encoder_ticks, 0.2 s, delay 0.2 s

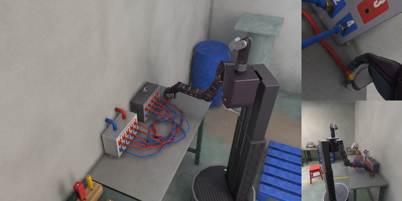R joints 7 16 41 71 -2 -44 -13, 384 -543 14, -11 -30 -95, 85 -53 6, 34, tips 12 16 105, 20 63 105, 5 63 105, -8 33 55, -18 33 50. Torso joints 816. Base. Camera 683 1366 1508, -6 -78 -62, -99 10 -3
2131,2236,2511,2857,2022,1545,1904,34,12,16,105,20,63,105,5,63,105,-8,33,55,-18,33,50,816,0,0,2048

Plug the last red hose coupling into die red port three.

2131,2237,2511,2854,2024,1547,1904,24,12,22,105,20,59,106,5,58,105,-8,34,55,-17,33,49,816,0,0,2048
